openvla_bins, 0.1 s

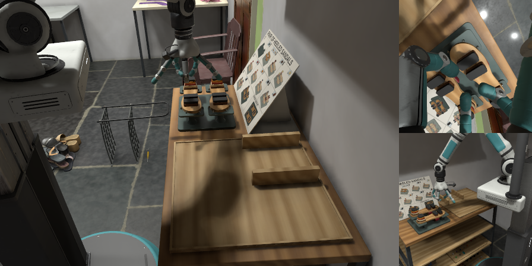R -45 -194 1081, 5 82 56, -3 -56 83, 38, tips 0 -28 133, 113 -36 130, 16 21 132, -15 21 132, -112 -37 129. Base. Camera 1442, -4 -83 -56

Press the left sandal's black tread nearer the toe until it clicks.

125 124 117 128 128 128 81 128 128 128 128 128 128 128 128 128 128 128 128 128 128 128 128 128 128
